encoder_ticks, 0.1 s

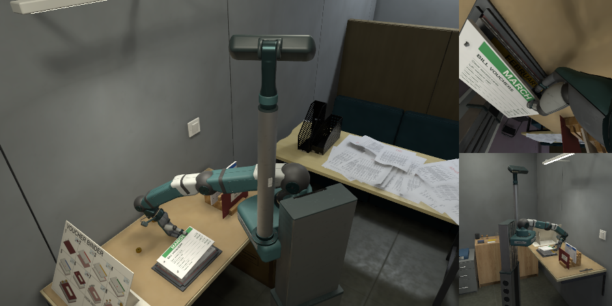R joints -55 96 27 106 15, 301 386 76, -69 -72 -7, 20 -9 -98, 1, tips 14 38 123, 22 53 125, 4 55 125. Torso joints 879. Base. Camera -771 536 1188, 79 -28 -54, -36 -93 -4
1421,3140,2358,3259,2222,1,14,38,123,22,53,125,4,55,125,879,0,0,2048

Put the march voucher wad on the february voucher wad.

1426,3131,2376,3250,2221,0,16,69,107,19,31,113,5,45,120,879,0,0,2048
